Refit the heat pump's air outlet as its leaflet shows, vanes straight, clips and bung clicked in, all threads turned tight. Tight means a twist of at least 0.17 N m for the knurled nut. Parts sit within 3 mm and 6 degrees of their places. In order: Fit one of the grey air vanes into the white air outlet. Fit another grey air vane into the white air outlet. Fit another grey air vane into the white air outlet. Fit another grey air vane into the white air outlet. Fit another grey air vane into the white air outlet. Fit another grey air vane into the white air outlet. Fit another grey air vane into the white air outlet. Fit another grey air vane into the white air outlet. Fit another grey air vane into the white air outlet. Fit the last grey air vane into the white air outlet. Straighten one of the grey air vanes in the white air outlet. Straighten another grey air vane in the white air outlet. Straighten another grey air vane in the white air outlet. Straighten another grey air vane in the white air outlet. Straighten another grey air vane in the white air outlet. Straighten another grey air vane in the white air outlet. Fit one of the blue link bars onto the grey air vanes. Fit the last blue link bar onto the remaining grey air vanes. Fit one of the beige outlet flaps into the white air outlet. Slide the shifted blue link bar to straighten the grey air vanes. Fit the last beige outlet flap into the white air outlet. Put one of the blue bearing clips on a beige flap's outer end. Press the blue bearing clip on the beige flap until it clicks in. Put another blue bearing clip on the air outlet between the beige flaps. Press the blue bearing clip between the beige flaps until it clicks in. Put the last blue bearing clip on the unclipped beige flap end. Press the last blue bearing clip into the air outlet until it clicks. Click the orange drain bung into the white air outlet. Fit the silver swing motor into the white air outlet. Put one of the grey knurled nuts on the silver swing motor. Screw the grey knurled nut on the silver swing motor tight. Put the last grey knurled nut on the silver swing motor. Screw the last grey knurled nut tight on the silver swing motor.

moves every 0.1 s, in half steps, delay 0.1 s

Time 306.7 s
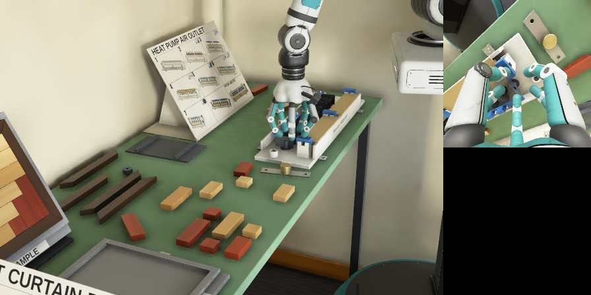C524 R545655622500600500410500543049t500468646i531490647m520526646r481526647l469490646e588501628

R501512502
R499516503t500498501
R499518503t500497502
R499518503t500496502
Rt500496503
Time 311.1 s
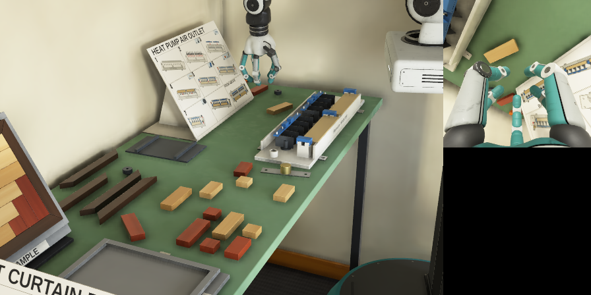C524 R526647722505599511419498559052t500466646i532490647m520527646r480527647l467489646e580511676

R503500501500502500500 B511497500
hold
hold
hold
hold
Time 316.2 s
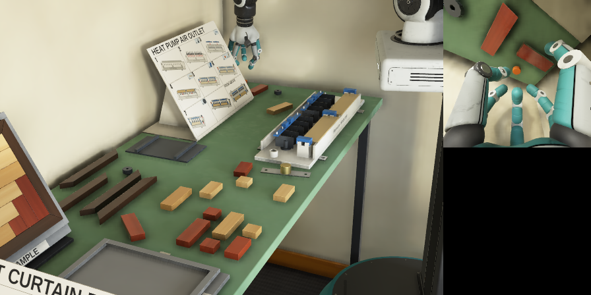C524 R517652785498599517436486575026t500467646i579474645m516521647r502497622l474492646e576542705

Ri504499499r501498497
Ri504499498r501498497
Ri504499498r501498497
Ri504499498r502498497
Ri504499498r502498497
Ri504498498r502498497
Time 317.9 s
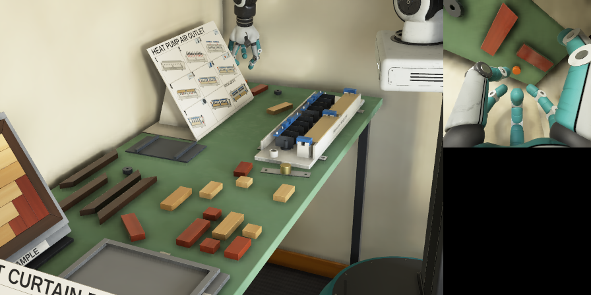C524 R517652785498599517436486575032t500467646i596469637m516521647r508489606l474492646e576542705

Rr501499497
Rr501499497
Ri501499500r501499497
Rr501499497
Ri501500500r501499497
Ri502500499r501499497
Rr501499497
Rr501499497
hold
Rr500499498
Rr500499498
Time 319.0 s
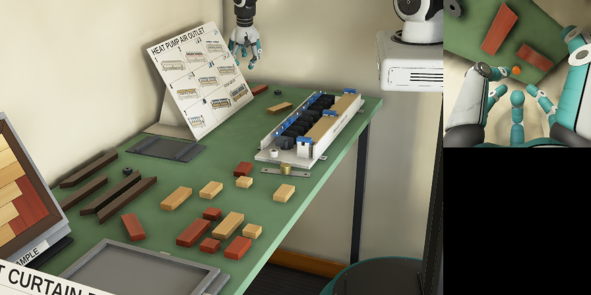C524 R517652785498599517436486575035t500467646i598468636m516521647r510486598l474492646e576542705

hold
Rr501499498
hold
hold
Rr501499498
hold
hold
Rr501499498
hold
Rr501499498
Rr500499499
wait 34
R502502499i503499499
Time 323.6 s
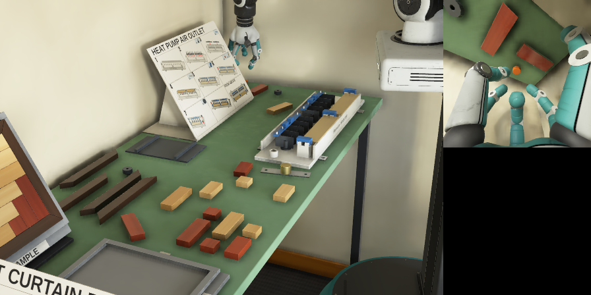C524 R517652785498599517436486575037t500467646i598468636m516521647r512483593l474492646e576542705

R503510501
R503520501
R501530502i503499499
R502536503i503499499
R501536506502500499500i503499498
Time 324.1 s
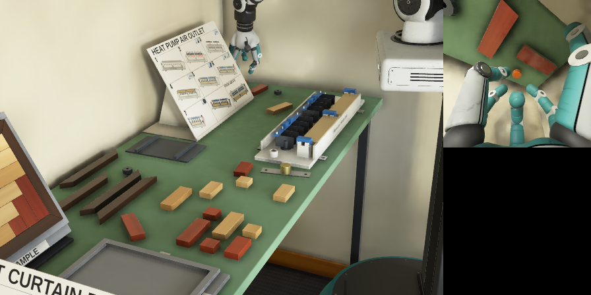C524 R517659786499599517436486575037t500467646i603467634m516521647r512483593l474492646e575547706

R502534503i503499498
R501532502i503499498
R501522502
R503516501i503499499
Ri503499498
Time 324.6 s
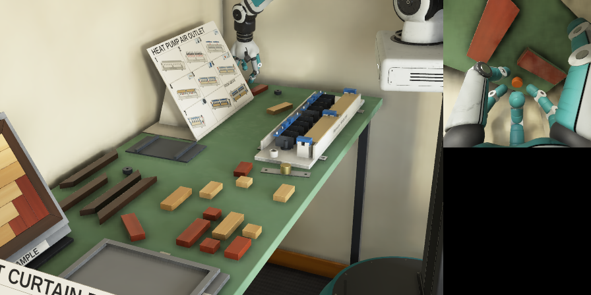C524 R517667787499598518436486575037t500467646i607465632m516521647r512483593l474492646e574554708

Ri503499498
Ri503499497
Ri503499498
Rt500501500
R502502499t500502498
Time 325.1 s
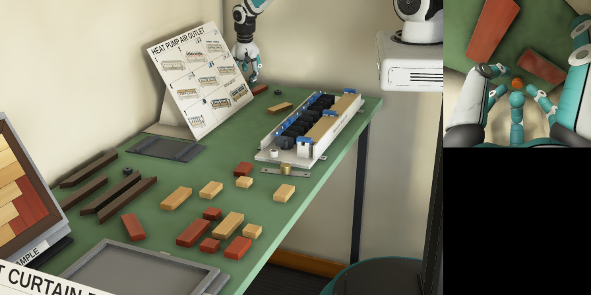C524 R518667787499598518436486575037t500467646i611464630m516521647r512483593l474492646e574554708

R500504500t500501499
R502508499
R502508499t500501499
R502508499
R500506500
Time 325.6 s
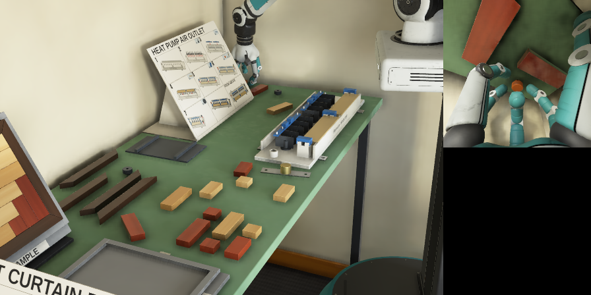C524 R518670787499598518436486575035t500470644i612464629m516521647r512483593l474492646e574556708

R500504500t500501499
Rt500501499
Rt500501499
Rt500501498
Rt500502498
Rm498497501l504501501
Rt500502498m498497500
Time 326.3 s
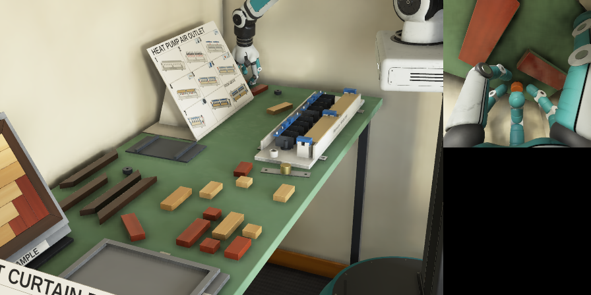C524 R517671788499598518436486575033t500473642i612464629m515521647r512483593l475492647e574557708

Rt500502498m497497500
Rt500502498m498497499l504502499
Rt500502498
hold
Rm499499500l501500500
Rt500501499
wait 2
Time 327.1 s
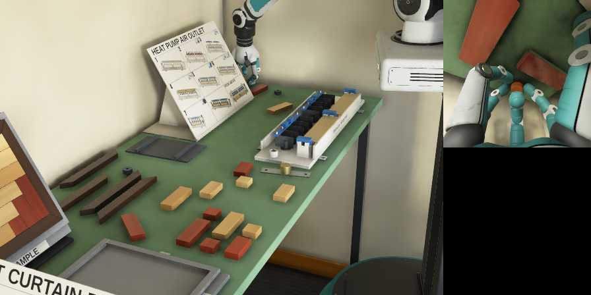C524 R517671788499598518436486575027t500476638i612464629m512516647r512483593l480494647e574557708

Rm498497500l504501500
hold
Rm498497500
Rm497496499l504502499
Rl505502499
Rm496496499l505503499
Rm496496498l506503498
Rm495495497l507504496
Rl506504497
hold
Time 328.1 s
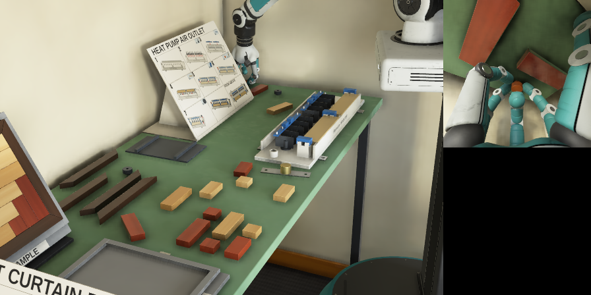C524 R517670788499598518436486575025t500476638i612464629m511514648r512483593l484494648e574557708

hold
R503490496
R503480496
R502466495
R501460493
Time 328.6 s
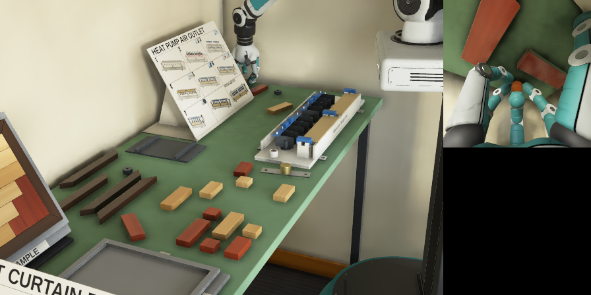C524 R518668787499598518436486575025t500476638i612464629m511514648r512483593l483494648e574554708

R501464493
R502474495
R503486496
R501492497
hold
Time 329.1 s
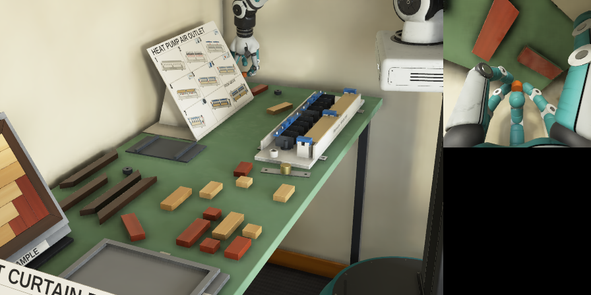C524 R517662786499598518436486575025t500476638i612464629m511514648r512483593l483494648e575549707

hold
Rt500498500i499500500m498499498l501501498
Ri492502506
hold
Ri492503506m496498498l504503498
Ri492503506m495497498l506504497
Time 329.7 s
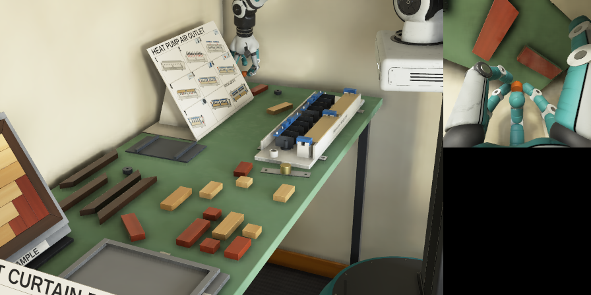C524 R517662786499598518436486575027t500475638i606465633m511514647r512483593l482494647e575549707

Rt500498502i492503505m494496497
Rt500496505i492503505l507504497
Ri492503505m495495497
Rt500496504i491503504
hold
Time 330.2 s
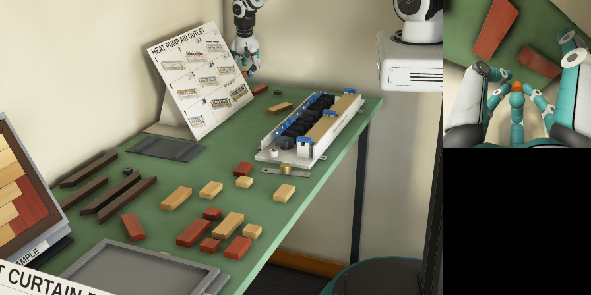C524 R517662786499598518436486575029t500471643i594470642m510515647r512483593l483495647e575549707

hold
hold
Rt500496503i491502503m499498499l502501499
Rm498496499l503501499
Ri492503503m497495498l504501498
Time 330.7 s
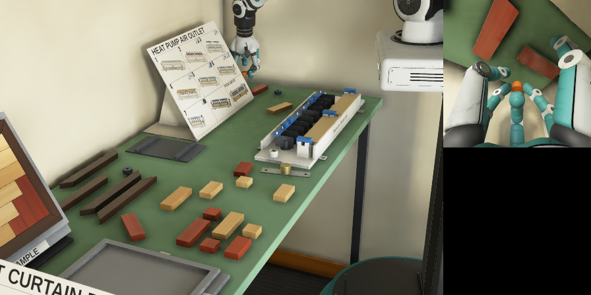C524 R517662786499598518436486575033t500466646i582473646m511515648r512483593l483494648e575549707

Ri494502502l506502497
Rm494494497l507503497
Ri497501500m493495496l507505496
Ri498501500m492496496l507506496
hold
